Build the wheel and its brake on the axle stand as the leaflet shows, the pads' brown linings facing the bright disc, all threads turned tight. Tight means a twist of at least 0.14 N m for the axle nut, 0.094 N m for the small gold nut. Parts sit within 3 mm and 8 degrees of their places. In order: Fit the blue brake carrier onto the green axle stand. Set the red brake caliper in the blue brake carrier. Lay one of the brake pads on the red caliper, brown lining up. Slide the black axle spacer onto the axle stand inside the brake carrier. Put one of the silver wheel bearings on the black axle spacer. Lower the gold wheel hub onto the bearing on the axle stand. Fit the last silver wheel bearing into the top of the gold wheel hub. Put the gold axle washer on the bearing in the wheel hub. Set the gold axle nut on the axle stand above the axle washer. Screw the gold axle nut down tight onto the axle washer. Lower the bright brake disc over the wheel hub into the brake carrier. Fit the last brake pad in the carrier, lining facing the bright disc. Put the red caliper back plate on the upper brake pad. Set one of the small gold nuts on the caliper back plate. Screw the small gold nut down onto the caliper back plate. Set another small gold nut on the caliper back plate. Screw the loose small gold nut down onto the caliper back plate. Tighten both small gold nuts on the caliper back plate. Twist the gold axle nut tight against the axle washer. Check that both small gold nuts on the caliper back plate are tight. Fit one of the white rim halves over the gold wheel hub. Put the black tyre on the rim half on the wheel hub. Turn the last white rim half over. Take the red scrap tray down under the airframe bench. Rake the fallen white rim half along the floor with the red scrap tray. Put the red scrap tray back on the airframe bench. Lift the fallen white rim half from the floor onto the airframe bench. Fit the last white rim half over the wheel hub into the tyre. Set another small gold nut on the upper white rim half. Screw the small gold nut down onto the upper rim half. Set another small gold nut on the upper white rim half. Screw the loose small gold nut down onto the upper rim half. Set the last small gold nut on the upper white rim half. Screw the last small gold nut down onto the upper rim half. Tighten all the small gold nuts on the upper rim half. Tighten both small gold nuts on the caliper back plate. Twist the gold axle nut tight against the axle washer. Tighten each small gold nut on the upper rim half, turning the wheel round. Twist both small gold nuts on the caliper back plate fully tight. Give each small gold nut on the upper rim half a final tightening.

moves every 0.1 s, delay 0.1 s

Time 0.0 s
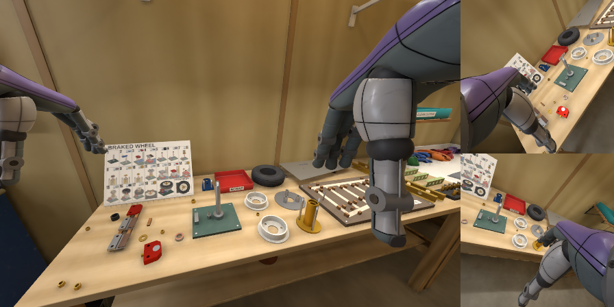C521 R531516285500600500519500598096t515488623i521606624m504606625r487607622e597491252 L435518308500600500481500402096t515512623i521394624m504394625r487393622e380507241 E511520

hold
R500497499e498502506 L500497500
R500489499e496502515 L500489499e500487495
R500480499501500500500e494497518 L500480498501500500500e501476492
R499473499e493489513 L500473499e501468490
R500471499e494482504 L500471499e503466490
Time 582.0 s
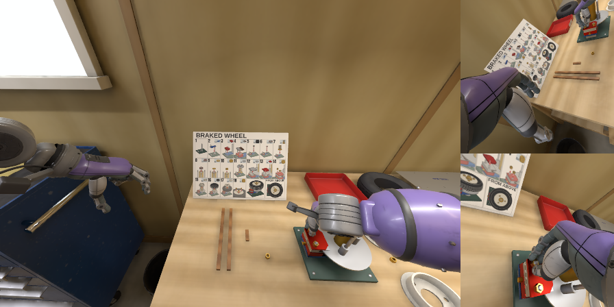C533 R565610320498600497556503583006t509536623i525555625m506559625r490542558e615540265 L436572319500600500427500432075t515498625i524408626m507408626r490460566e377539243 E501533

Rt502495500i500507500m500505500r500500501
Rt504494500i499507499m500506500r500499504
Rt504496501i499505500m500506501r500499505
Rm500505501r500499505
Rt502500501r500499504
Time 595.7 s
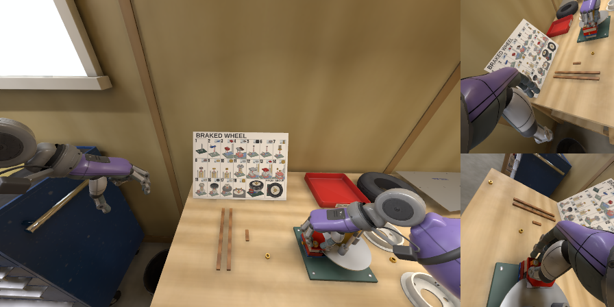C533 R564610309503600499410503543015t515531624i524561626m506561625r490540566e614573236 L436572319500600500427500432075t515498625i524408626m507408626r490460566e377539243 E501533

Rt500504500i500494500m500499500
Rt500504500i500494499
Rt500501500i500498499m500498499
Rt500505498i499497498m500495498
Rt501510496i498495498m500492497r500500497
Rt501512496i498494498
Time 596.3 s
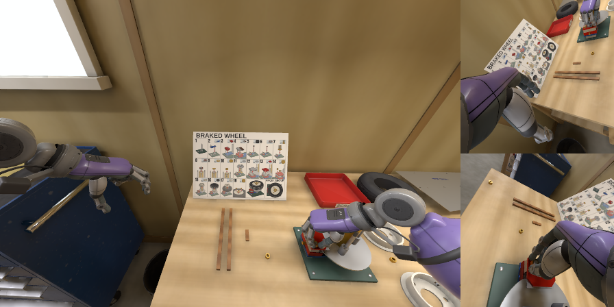C533 R564610310503600499410503543007t515536624i524556625m506559626r490540566e614573236 L436572319500600500427500432075t515498625i524408626m507408626r490460566e377539243 E501533

Rt501508497m500494497r500500497
Rr500500497
Ri499495498
Rm500495498r500500497
hold
Rt501510497i499494498m500494497r500501497
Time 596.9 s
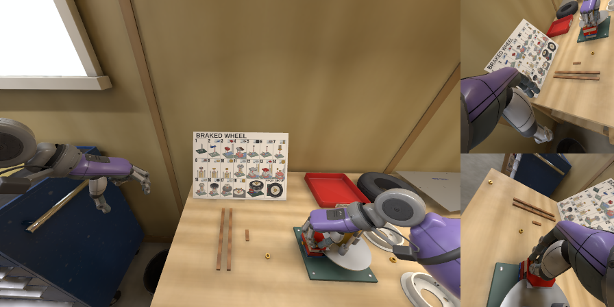C533 R564610309503600499410503543005t515536624i524555625m506558625r490540560e614573236 L436572319500600500427500432075t515498625i524408626m507408626r490460566e377539243 E501533

R500500500500505500500t502517494i498491497m499491496
R500500501500512500500t502518494m499490496
R500500501500523500500r500501499
R500500501500532500500i498491496e499505483
R500500501500538500500t503520491i497489495m500491495r500501499
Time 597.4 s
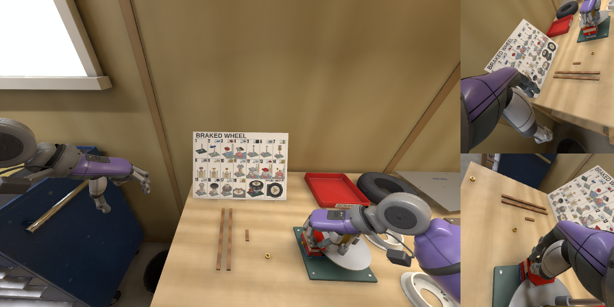C533 R564610310502600498422503563003t514538624i524555625m505556625r490542557e614573233 L436572319500600500427500432075t515498625i524408626m507408626r490460566e377539243 E501533

R500500501500538500500t504520492m500490495r500501499
R500500501500525500500t505523490i497489495m500489494
Rt506525489i497488495m500487493
hold
R500500501500500500500
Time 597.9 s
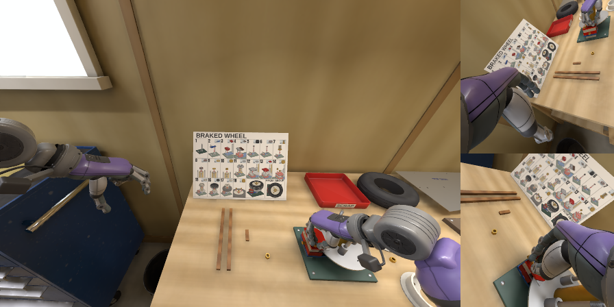C533 R564610310501600497455503589002t513538623i525553625m506557625r490543556e612577227 L436572319500600500427500432075t515498625i524408626m507408626r490460566e377539243 E501533

Rt507525489
Rt505519493i497491497m499490495
Rt502507498i499497499m500496498
Rt500499500i500501500m500501500
Rt500499500i500502500m500502500
Rt500499500i500502500m500502500
Rt500499500i500502500m500503500
Rt501495500i501507500m500505500r500499502
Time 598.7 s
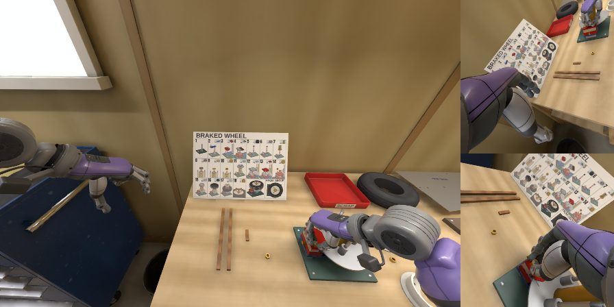C533 R564610310501600497455503589007t513535624i525555625m506559625r490543556e612577227 L436572319500600500427500432075t515498625i524408626m507408626r490460566e377539243 E501533

Rt502494500i500509500r500499505
Ri498508500r500499505
Rt501499500i498503500r500499506
Rr500499505
Rr500499504
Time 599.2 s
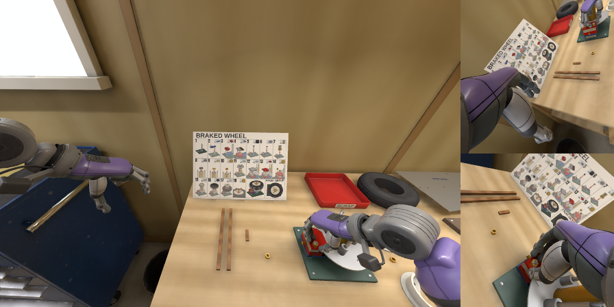C533 R564610310501600497455503589020t514529624i524565625m506564625r490541562e612577228 L436572319500600500427500432075t515498625i524408626m507408626r490460566e377539243 E501533

Ri500499500
hold
hold
R500500500500479500500e506491506
R500500500500461500500
R501500500500469500500
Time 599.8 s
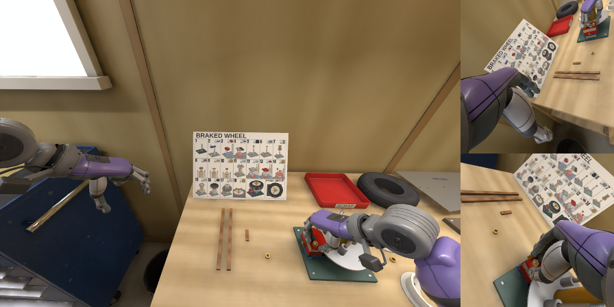C533 R564610310502600497446504584019t514530624i524564625m506564625r490540566e613576228 L436572319500600500427500432075t515498625i524408626m507408626r490460566e377539243 E501533

R501500500500487501500
hold
hold
Rt501502500i500498500m500497500
Rt501504500i500496500m500495500
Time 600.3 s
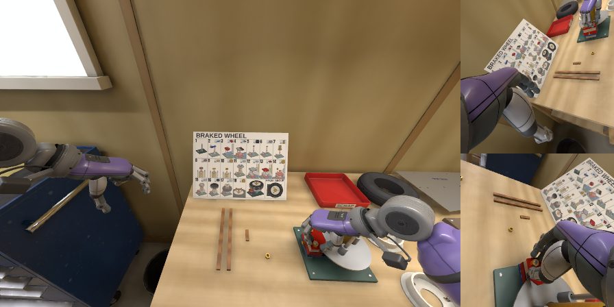C533 R564610310502600498425503566019t514530624i524564625m506564625r490540566e615573231 L436572319500600500427500432075t515498625i524408626m507408626r490460566e377539243 E501533

Ri500496500m500495500
Rt500503500i500495500m500495500
Rt500503500i500495500m500499500
R500500500t500503500i500495500
Rt500501501i499500500
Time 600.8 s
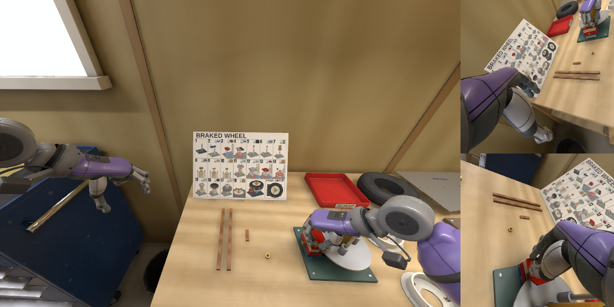C533 R564610310502600498425503566009t515535624i524558625m506559626r490540566e615573231 L436572319500600500427500432075t515498625i524408626m507408626r490460566e377539243 E501533

Rt500503499i499498499m500496498
Rt501508497i499496498m500493497r500500497
Rt501508497i499495498
Rt500509497i499495498r500500497
Rr500500497
hold
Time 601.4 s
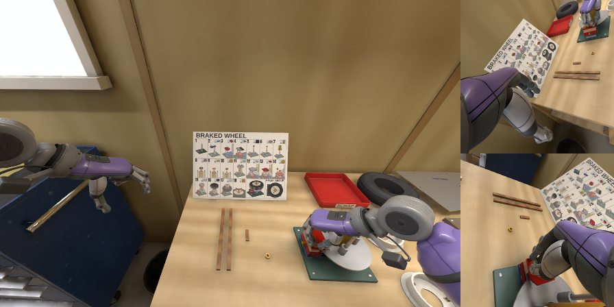C533 R564610310502600498425503566006t515536624i524556625m507558625r490540562e615573231 L436572319500600500427500432075t515498625i524408626m507408626r490460566e377539243 E501533

Ri499496499r500500497
Rr500501497
R500499500500501500500t501510497i499495499m499493498
R500500500500506500500t501517494i498491497m499490496r500501498
R500500500500512499500t502518493r500501498
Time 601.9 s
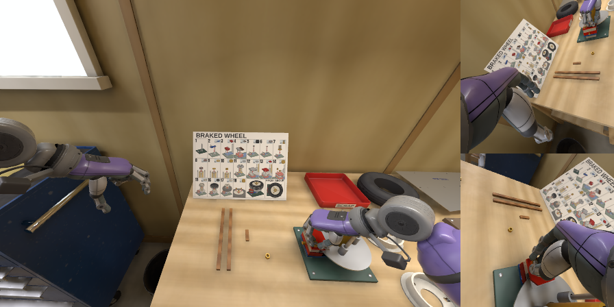C533 R564610310502600497426503567005t515536624i524556625m506557625r490541558e615573231 L436572319500600500427500432075t515498625i524408626m507408626r490460566e377539243 E501533

R500500500500522499500t502519493i498490496m500491496
R500500500500532500500t502518493r500501499e492514489
R500500500500538500500
R500500500500538500500t504520492m499489495
R500500501500525500500t506521491i497490496m499488494
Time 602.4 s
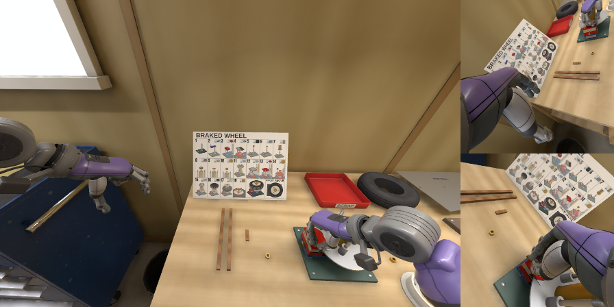C533 R564610309501600497467503594003t512537623i524554625m506557626r490543556e612578227 L436572319500600500427500432075t515498625i524408626m507408626r490460566e377539243 E501533

R501500501500511500500t507522491m499487494
Rt508523491m500486493
R501500501t509525489i497489495m499485492
Rt507519492i497491496m499488494
Rt502507498i499497499m500496498
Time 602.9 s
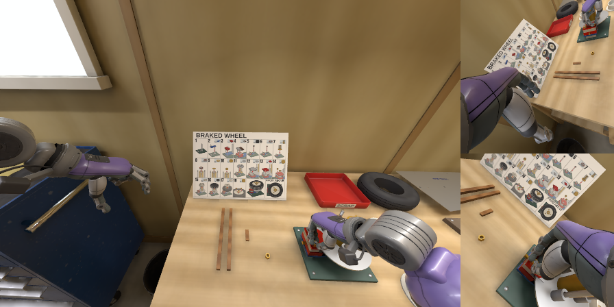C533 R564610309500600497482503598001t512538623i525553625m505556625r490543556e609582227 L436572319500600500427500432075t515498625i524408626m507408626r490460566e377539243 E501533

Rt500499500i500501500m501502501
Rt500499500i500501500m501502500
Rt500499500i500502500m500503500
Rt500498500i499502500m500503500
Rt501495500i499507500m500506500r500499502
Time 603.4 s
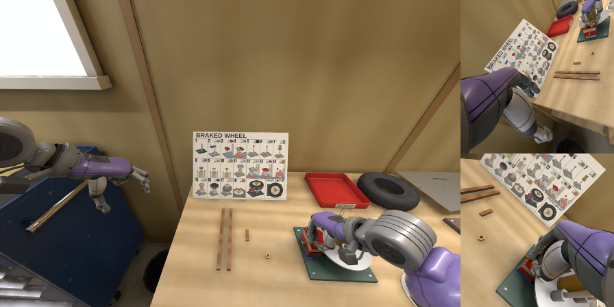C533 R564610310500600497482503598008t511535624i525557625m506559626r490543556e609582227 L436572319500600500427500432075t515498625i524408626m507408626r490460566e377539243 E501533

Rt502494500i499508500r500499505
Rt503496501m501503500r500498506
Ri500502500r500499506
Rr500499505
hold
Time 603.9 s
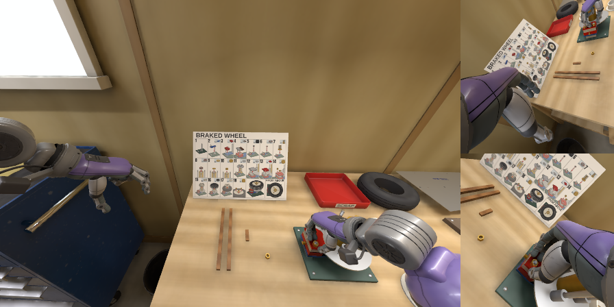C533 R564610310501600497482503598020t514529624i524565625m506564626r490540563e609582227 L436572319500600500427500432075t515498625i524408626m507408626r490460566e377539243 E501533

hold
Rr500500501
hold
R500500500500493500500
R500501500500480500500
R501501500500470500500
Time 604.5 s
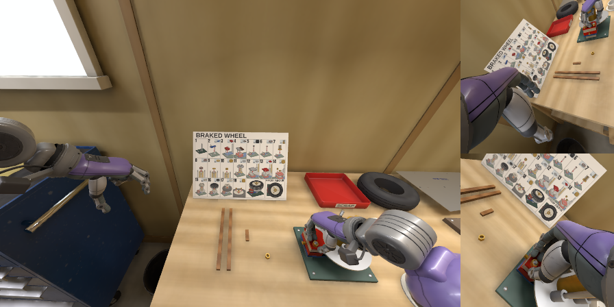C533 R564610310501600497478504598020t514529625i524564625m506564626r490540566e609581227 L436572319500600500427500432075t515498625i524408626m507408626r490460566e377539243 E501533

R501501500500467500500e513481505
R500500500500474501500
R500500500500486501500i499500500
hold
hold
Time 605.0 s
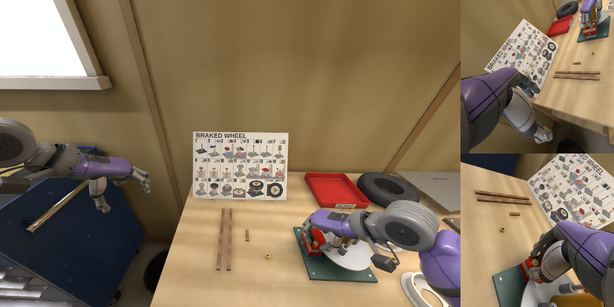C533 R564610310502600497438503579020t514529625i524564625m506564625r490540566e615573229 L436572319500600500427500432075t515498625i524408626m507408626r490460566e377539243 E501533

Rt501504500i500498500m500497500
Rt501506500i501496500m500495500
Rt500506500i500496500m500495500
Rt500505500i500495500m500495500
Rt500505500i500495500m500495500
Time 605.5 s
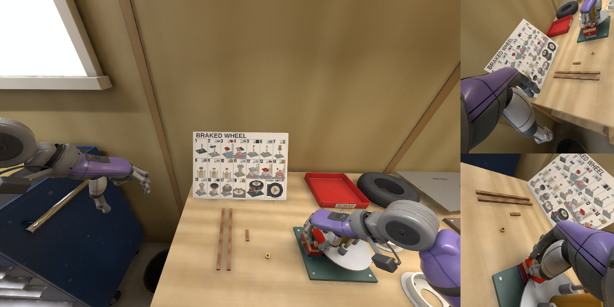C533 R565610310502600497438503578010t515535625i524560625m506559626r490540566e615573229 L436572319500600500427500432075t515498625i524408626m507408626r490460566e377539243 E501533

Rt500502500i500499500m500499500
Rt501507497i499498499m500497498r500500499
Rt501513495i499496498m499495497r500500497
Rt501515494i499494497m499493496
Rr500500497
Ri499494498m500495498r500500497
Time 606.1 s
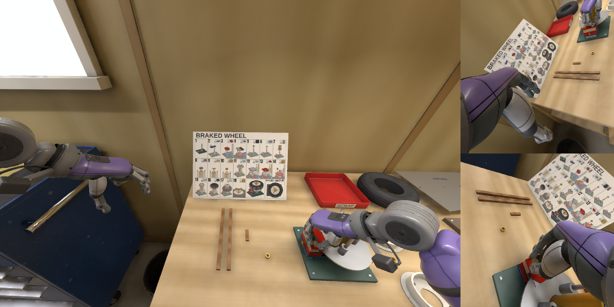C533 R565610310502600497438503579004t515538624i524558625m506556624r490540563e615573229 L436572319500600500427500432075t515498625i524408626m507408626r490460566e377539243 E501533

Rr500500497
Rr500500497
R499500500500501500500t501516494i498492497m500494497r500501497
R499500500500506500500t503525489i497488495m500490495
R499500500500512500500t503526488i497487495r500501498
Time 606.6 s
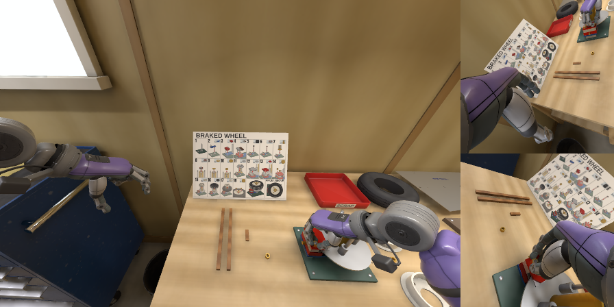C533 R565610310502600497439503579004t515538624i524558625m506556624r490541558e615573229 L436572319500600500427500432075t515498625i524408626m507408626r490460566e377539243 E501533

R498500500500522500500t503527488r500501498
R498500500500532500500
R499500500499539500500m499489495r500501499
R499500500499539500500
R499500500500525500500
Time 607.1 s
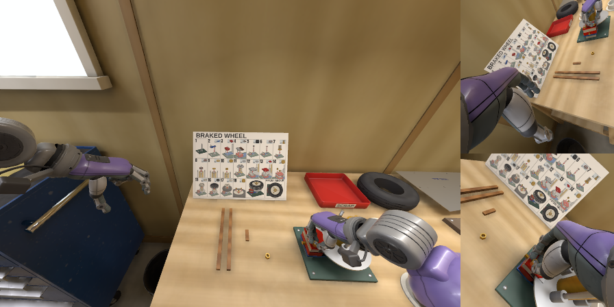C533 R564610310500600497484504599003t511539623i524557625m507557625r490542556e610580227 L436572319500600500427500432075t515498625i524408626m507408626r490460566e377539243 E501533

Rt510526488m499487493
R500500500
Rt512523491i498491497m498488494
Rt509518493i498493497m498491495
Rt503506498i499497499m500497499
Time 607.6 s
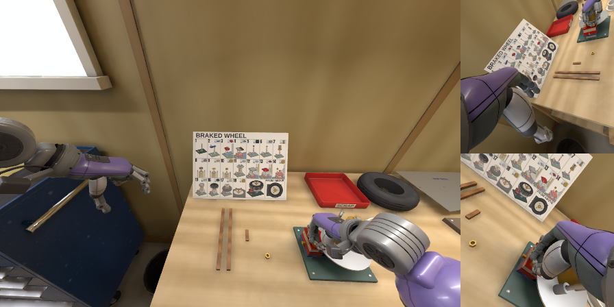C533 R564610310500600497499503600003t510539623i523557625m506556625r490543556e606584228 L436572319500600500427500432075t515498625i524408626m507408626r490460566e377539243 E501533

Rt499500500i500500499m501501501
Rt499499500i500501500m501502501
Rt500499500i500501500m501502500
Rt501498500i500502500m501503500
Rt502494500i500505500m501506500r500499502
Rt504494500i500506500m499506499r500499505
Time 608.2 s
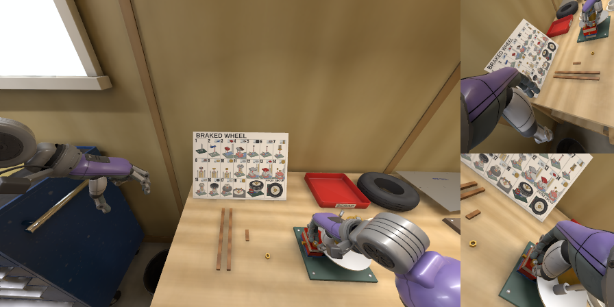C533 R564610310500600497499503600008t509536624i523559625m507559625r490543556e606584228 L436572319500600500427500432075t515498625i524408626m507408626r490460566e377539243 E501533

Ri500504501m499506500r500498506
Rt503498500i500501500m499502500r500499506
Rt502499501i500499501m500499501r500499505
hold
Rm500499500
